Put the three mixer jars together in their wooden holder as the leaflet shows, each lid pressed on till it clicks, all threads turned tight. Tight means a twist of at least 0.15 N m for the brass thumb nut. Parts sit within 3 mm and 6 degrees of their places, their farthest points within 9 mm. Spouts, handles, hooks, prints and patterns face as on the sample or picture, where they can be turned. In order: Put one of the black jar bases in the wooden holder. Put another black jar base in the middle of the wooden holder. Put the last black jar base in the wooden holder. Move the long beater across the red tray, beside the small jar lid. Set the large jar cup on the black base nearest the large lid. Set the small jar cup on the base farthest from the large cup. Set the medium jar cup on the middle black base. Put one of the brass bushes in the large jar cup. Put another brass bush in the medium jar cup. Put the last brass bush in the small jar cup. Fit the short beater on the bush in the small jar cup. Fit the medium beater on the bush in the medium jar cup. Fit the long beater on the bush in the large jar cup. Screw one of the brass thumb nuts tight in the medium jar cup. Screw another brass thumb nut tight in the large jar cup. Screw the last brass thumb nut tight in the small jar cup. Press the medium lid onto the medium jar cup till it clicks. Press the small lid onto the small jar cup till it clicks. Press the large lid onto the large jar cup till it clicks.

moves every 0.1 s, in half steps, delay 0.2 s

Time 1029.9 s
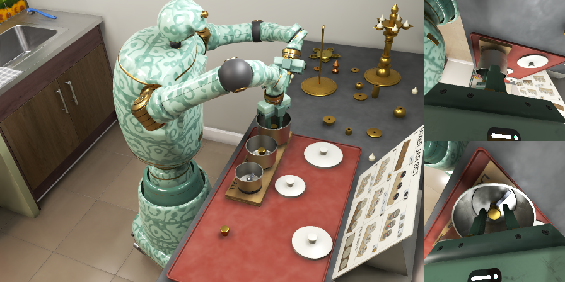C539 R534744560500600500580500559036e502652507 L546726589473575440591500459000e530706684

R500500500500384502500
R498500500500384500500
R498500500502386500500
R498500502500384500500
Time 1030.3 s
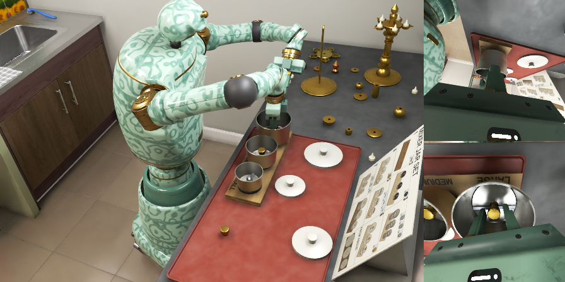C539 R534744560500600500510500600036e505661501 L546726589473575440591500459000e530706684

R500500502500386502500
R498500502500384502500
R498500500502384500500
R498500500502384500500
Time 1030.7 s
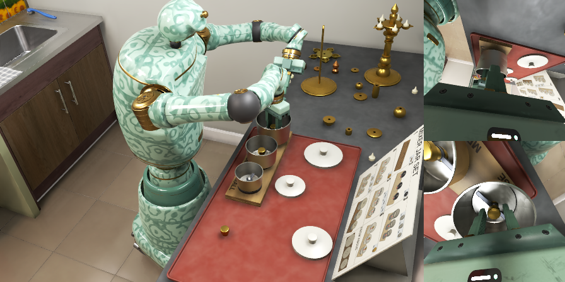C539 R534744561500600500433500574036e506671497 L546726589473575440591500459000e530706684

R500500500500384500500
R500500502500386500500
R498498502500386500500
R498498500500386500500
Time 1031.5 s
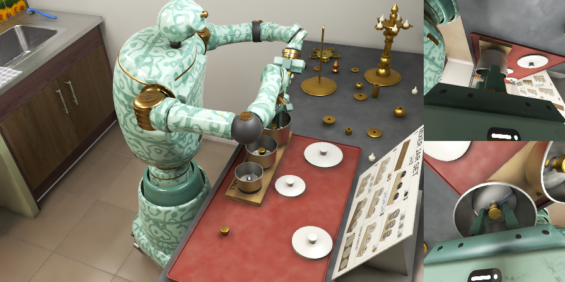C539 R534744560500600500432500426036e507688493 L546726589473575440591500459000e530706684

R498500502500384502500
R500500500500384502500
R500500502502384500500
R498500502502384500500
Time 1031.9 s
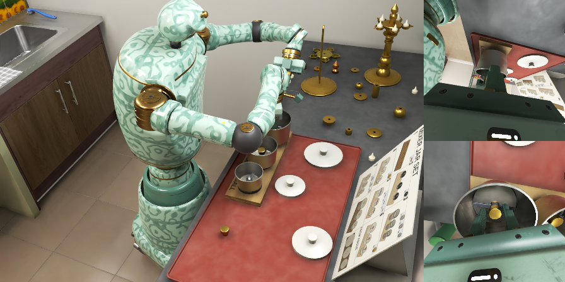C539 R534744560500600500509500400036e507697494 L546726589473575440591500459000e530707684

R498500500500386500500e496544511
R500498500500384500500
R500500500500384500500
R498500500500384500500e496522509
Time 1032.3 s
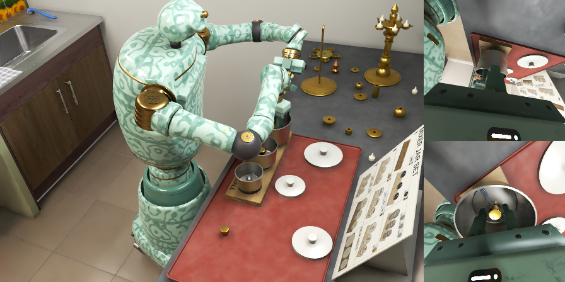C539 R534744560500600500586500448036e506708497 L546726589473575440591500459000e530707684

R498500502500392500500
R498498502500430500500
hold
hold
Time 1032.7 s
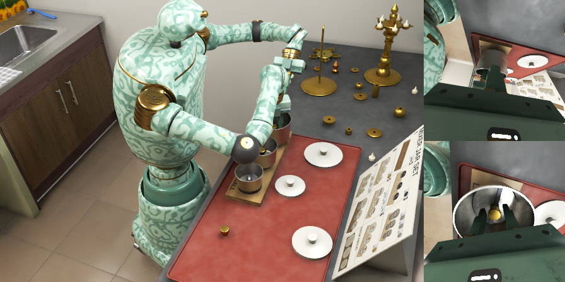C539 R534744561500600500599500513036e505712498 L545726589473575440591500459000e530706684

R500500500500500500464
hold
hold
hold
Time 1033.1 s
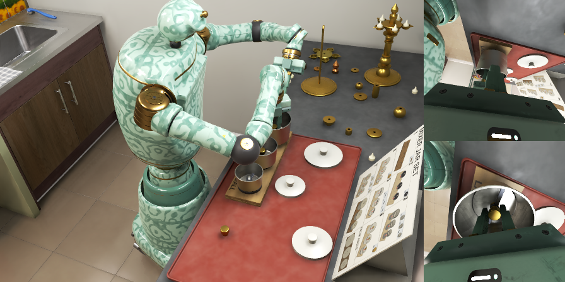C539 R534744561500600500598500519025e505712499 L545726589473575440591500459000e530706684

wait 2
R500504500
R500506500500508500500
R498506500500548500500
R498506500500590500500
R498506500500610500500e505470487
R498506500500616500500
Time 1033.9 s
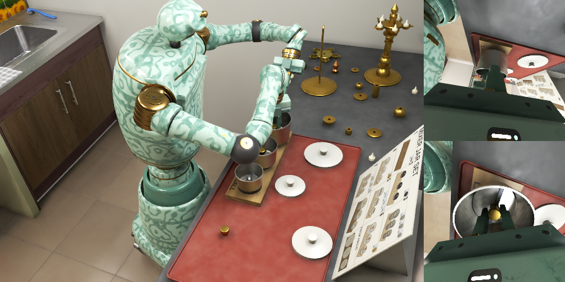C539 R534744561501600500600499505025e505711498 L545726589473576440591500459000e530706684

R498506500500618502500
R496506499500616502500
R496506499498618500500e502466492
R496506499498618500500
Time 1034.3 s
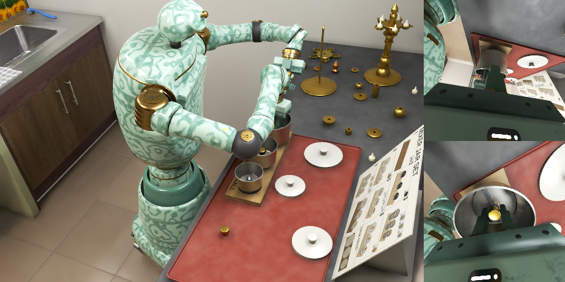C539 R535744560500600500566500425025e507701495 L545726589473575440591500459000e530707684

R496506501498618500500
R496506501500618500500
R496506501500616500500
R498506500500618500500
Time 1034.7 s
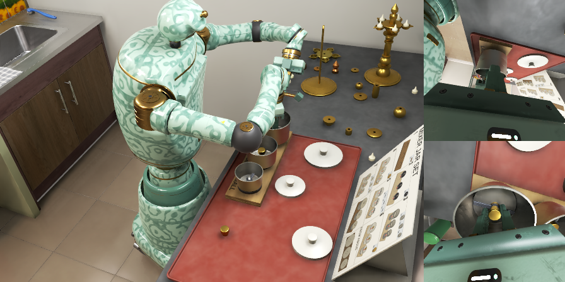C539 R534744560500600500488500401025e507693494 L545726589473576440591500459000e530706684

R498506500500618500500
R498506500498618500500
R500506502498616500500
R500506502500616500500
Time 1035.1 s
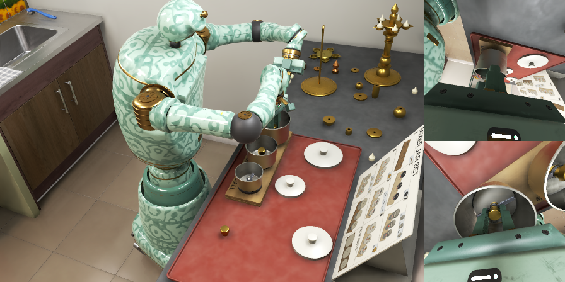C539 R534744560500600500425501434025e507686493 L545726589473576440591500459000e530706684

R500506502500618500500e499468506
R502506502500618500500
R502506500498618500500
R502506500498616498500
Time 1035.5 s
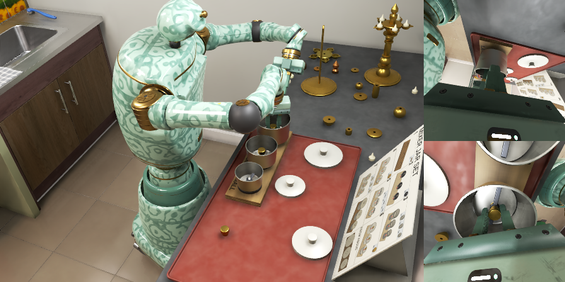C539 R534744560500600500401500510025e507677494 L545726589473576440591500459000e530706684

R502506500498618498500
R502504500498618498500
R504504501498618498500
R502504500498616498500
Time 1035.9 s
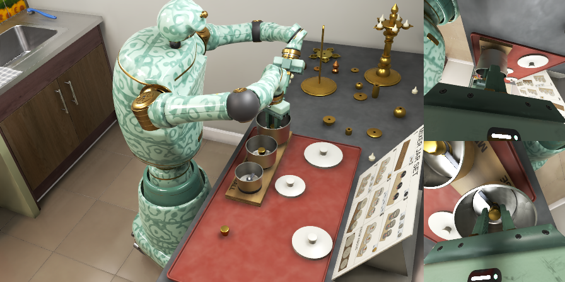C539 R534744560500600500441500581025e506669497 L545726589473576440591500459000e530707684

R502504498498616500500
R502504498498618500500
R503504496498618500500
R501504496498618498500
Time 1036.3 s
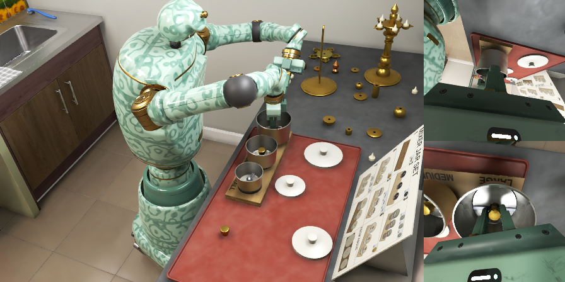C539 R534744561500600500520500598025e504660502 L545726589473575440591500459000e530707684

R501504496498616498500
R501504496498610500500
R501504496498572500500
hold
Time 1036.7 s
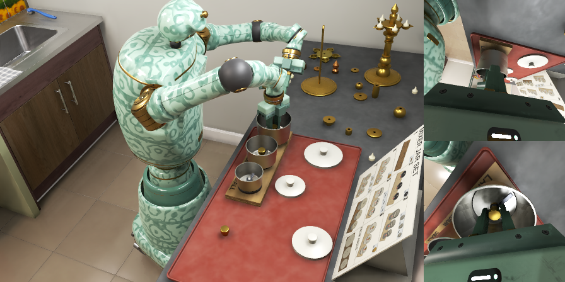C539 R534744561500600501586500551025e502651508 L545726589473575440591500459000e530707684

hold
hold
R501500496
R501498496498500500511
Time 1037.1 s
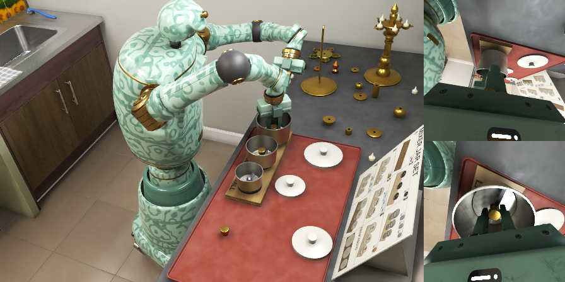C539 R534744561500600501598500522025e501648511 L545726589473575440591500459000e530707684

R500498498
hold
hold
R498498500500494500500
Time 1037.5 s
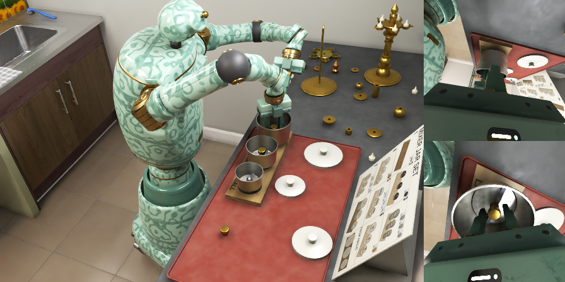C539 R534744560500600500598500522036e501648512 L546726589473575440591500459000e530707684

R498500500500456500500
R498500500502414500500
R498500500502394502500
R500500500500390502500
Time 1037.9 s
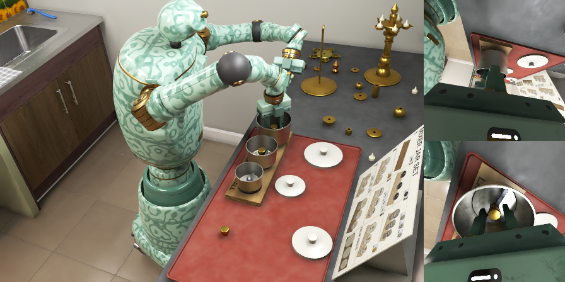C539 R534744561500600500591500542036e501649510 L545726589473575440591500459000e530706684

R500500500500390500500
R498500502500390500500 L498498498
R498500500500388500500 L495498485
R498500500502388502500 L488498469
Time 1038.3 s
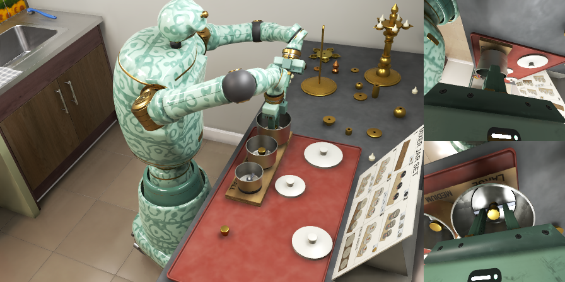C539 R534744560500600500534500594036e504658503 L546726589473575440591500459000e530706684

R500500500502388502500 L481504451
R500500500500398500464 L477512440
R498500500500434500500 L478520447
R498500500500474500500 L483524462
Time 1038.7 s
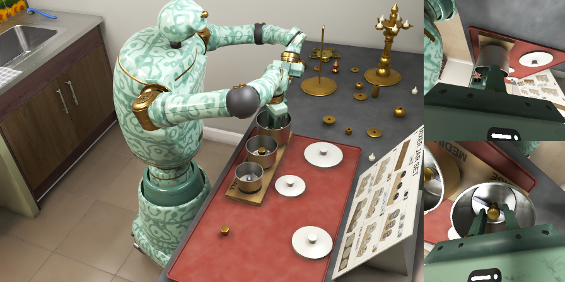C539 R534744560500600500457500590034e506667498 L543727582473576441591500458000e533707680

L490520478
R500500502 L494514489
L497508495
hold
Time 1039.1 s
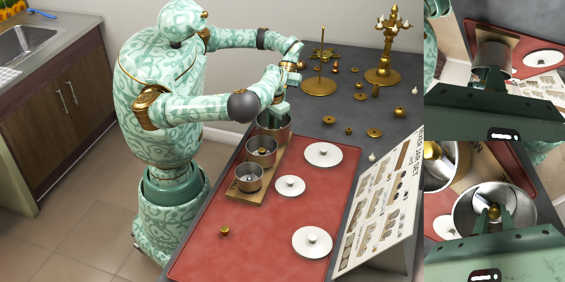C539 R534744560500600500439500579025e506670496 L540731574473576441591500458000e535711674

hold
R500504502 L497504495
R500506502500506500500 L497506495
R500508502500536500500
R500508502500570498500 L497506493
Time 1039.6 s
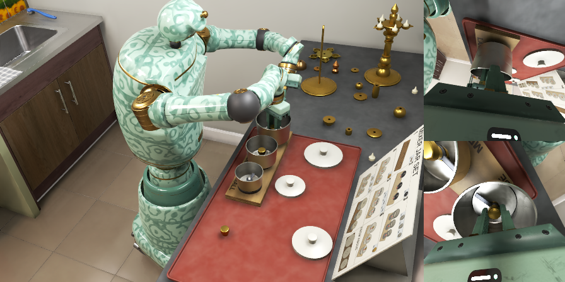C539 R534744560500600500440500580025e506670496 L540731574473576440591500459000e535711673

R500506502500588498500
R500506502500592500500e494460519
R500506502502594500500
R498506502500594498500
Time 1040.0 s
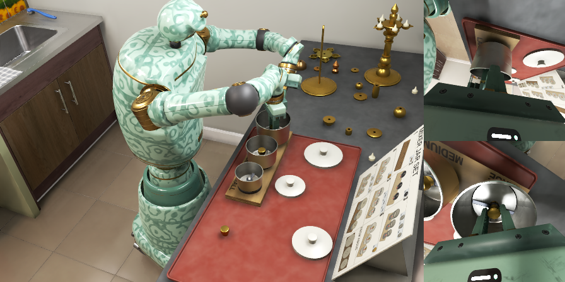C539 R534744560500600499483501599026e505666498 L540732574473575440591500459000e535711673

R498504502500594498500 L494506497
R497504504502588500500
R499502504502558500500
hold
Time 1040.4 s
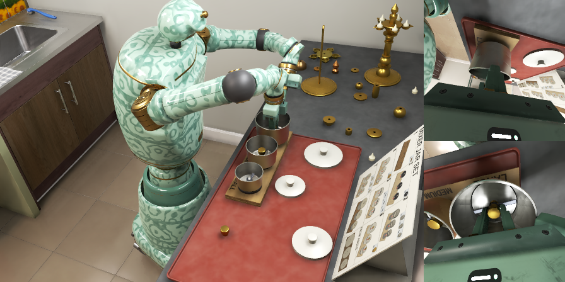C539 R534745560500600499546501589026e504658503 L540732574473575440591500459000e535711673

hold
R501502506502504498500
hold
hold
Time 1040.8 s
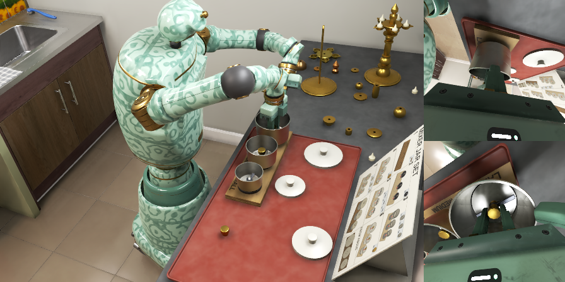C539 R534745560500600499560501580025e503656504 L540732574473575440591500459000e535711673

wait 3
R499498506
R499494506500502500511
hold
R500496502
hold
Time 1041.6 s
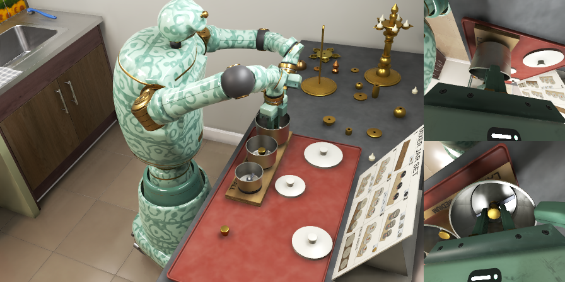C539 R534744560500600499561501579036e503655505 L540732574473575440591500459000e535711673

R500500498502492500500
R500500500502454500500
R498500500502414500500
R498500500500392500500
